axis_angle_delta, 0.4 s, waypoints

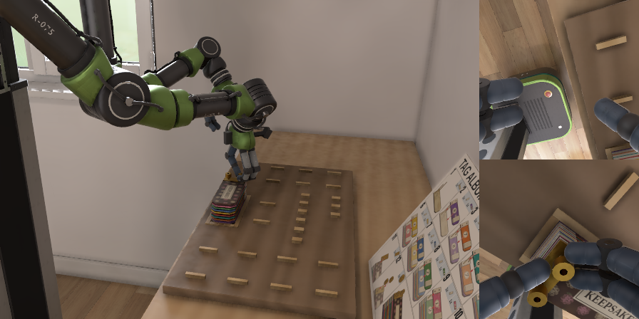R 411 271 79, 1 -1 -100, 68 -74 2, 11, tips 0 -15 129, 12 13 131, -12 14 131. L 319 483 131, 0 0 -100, 93 -36 0, 53, tips 0 36 133, 12 -35 134, -12 -35 134. Base. Camera 638 -836 583, -19 91 -37, 98 21 1

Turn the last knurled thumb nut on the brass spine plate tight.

right position: -0.1 0.1 0.1; rotation: 0.03 0.04 -1.00 11.6; gripper: 0.0; thumb: 0.0 0.6 -0.1; index: 0.0 -0.4 -0.1; middle: 0.0 -0.5 -0.1
left position: 0.0 0.0 0.1; rotation: 0.01 0.03 -1.00 0.5; gripper: 5.3; thumb: 0.0 0.0 0.0; index: 0.0 0.0 0.0; middle: 0.0 0.0 0.0
base: 0.0 0.0 0.0
